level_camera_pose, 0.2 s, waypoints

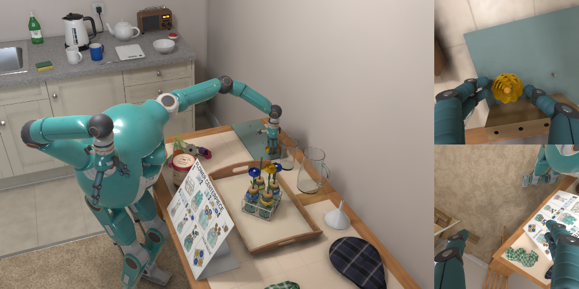R -319 949 1050, 0 100 0, 46 0 89, 126, tips 0 -75 146, 12 74 147, -12 74 147. L 325 1414 1893, 0 100 0, -9 0 100, 59, tips 0 39 145, 12 -38 147, -12 -37 146. Base. Camera 1454, 1 59 80, 100 -2 0
R420737512500600500546500589126t500500500i500500500m500500500 L581854723500600500491500600059t500500500i500500500m500500500 B500500500

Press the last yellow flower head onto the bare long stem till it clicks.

L581853723500600500491500600052t500495500i500504500m500505500
